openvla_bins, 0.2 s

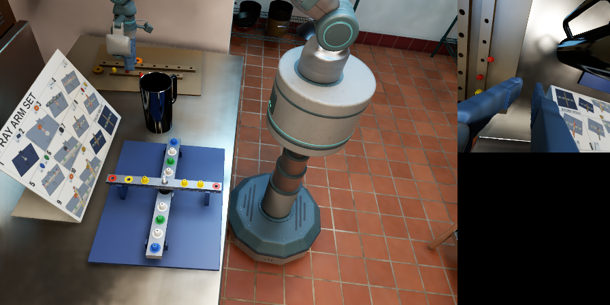R -342 -298 1169, -9 77 64, 3 64 -77, 22. Base. Camera 1777, 10 -64 -76

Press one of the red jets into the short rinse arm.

131 104 157 129 128 128 62 128 128 128
